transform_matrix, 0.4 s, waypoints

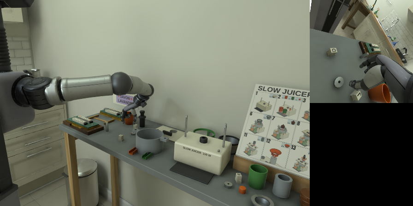R 462 -316 906, 0 0 -100, -20 98 0, 29, tips 13 11 105, 13 67 105, 5 36 63, -8 34 56. Base. Camera -530 -792 1331, 91 30 -28, 32 -95 2
matrix: -0.980 -0.198 -0.002 0.462 -0.198 0.980 0.002 -0.316 0.002 0.002 -1.000 0.906; gripper: 0.029; thumb: 0.013 0.011 0.105; index: 0.013 0.067 0.105; middle: 0.005 0.036 0.063; ring: -0.008 0.034 0.056
base: 0.000 0.000 0.000

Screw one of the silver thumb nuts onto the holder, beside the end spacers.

matrix: -0.905 -0.425 0.001 0.463 -0.425 0.905 0.002 -0.347 -0.002 0.002 -1.000 0.886; middle: 0.005 0.036 0.062; ring: -0.009 0.034 0.056
